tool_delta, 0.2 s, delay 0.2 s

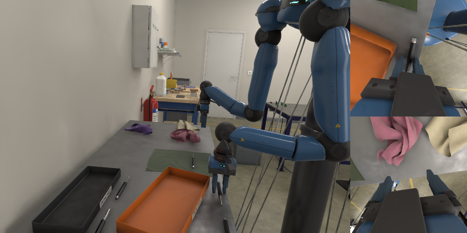R 191 363 1307, 0 100 0, 6 0 100, 94. L 189 456 733, 0 100 0, 99 0 -11, 27. Base. Camera 469, 1 24 97, 100 -5 0

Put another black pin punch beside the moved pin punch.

R500500500 L500500500500500500473 B500500500
